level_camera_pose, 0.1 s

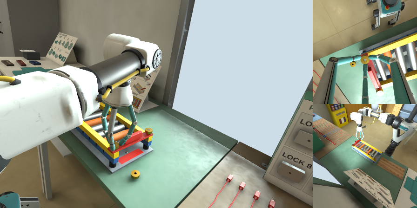R -79 355 474, 0 100 0, 9 0 100, 27, tips 0 -21 199, 18 10 200, -15 11 199. Base. Camera 453, 6 38 92, 99 -16 0
R480589368500600500509500600027t500500500i500500500m500500500 B500500500

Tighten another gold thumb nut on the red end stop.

R480588368500600500464500593030t500497500i501500500m499501500
